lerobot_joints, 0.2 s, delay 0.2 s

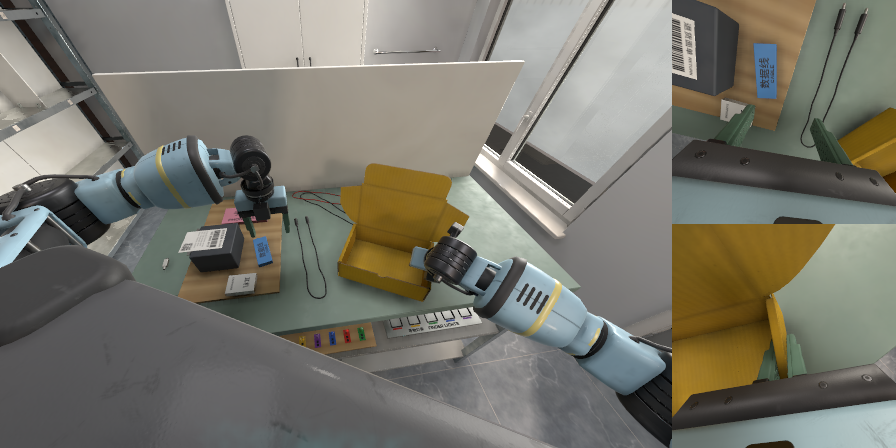R joints 69 26 -77 99 -151 80 71, 536 -95 900, 55 0 -84, -1 -100 0, 9. L joints 83 59 -72 106 -99 95 77, 441 327 989, -1 1 -100, 51 -86 -2, 78. Torso joints 499. Base. Camera 114 27 1425, 66 23 -71, 33 -94 0
{"right_j1.pos": 69.2, "right_j2.pos": 26.0, "right_j3.pos": -76.7, "right_j4.pos": 98.8, "right_j5.pos": -150.7, "right_j6.pos": 80.4, "right_j7.pos": 71.2, "right_grip.pos": 9, "left_j1.pos": 82.6, "left_j2.pos": 59.0, "left_j3.pos": -72.5, "left_j4.pos": 106.4, "left_j5.pos": -99.3, "left_j6.pos": 94.5, "left_j7.pos": 76.5, "left_grip.pos": 71, "t1.pos": 498.7, "forward.pos": 0.0, "left.pos": 0.0, "turn_left.pos": 0.0}

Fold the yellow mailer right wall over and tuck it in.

{"right_j1.pos": 69.1, "right_j2.pos": 26.1, "right_j3.pos": -76.6, "right_j4.pos": 98.8, "right_j5.pos": -150.6, "right_j6.pos": 80.3, "right_j7.pos": 71.3, "right_grip.pos": 7, "left_j1.pos": 82.6, "left_j2.pos": 59.0, "left_j3.pos": -72.5, "left_j4.pos": 106.5, "left_j5.pos": -99.3, "left_j6.pos": 94.5, "left_j7.pos": 76.5, "left_grip.pos": 71, "t1.pos": 498.8, "forward.pos": -6.7, "left.pos": 37.0, "turn_left.pos": -2.3}
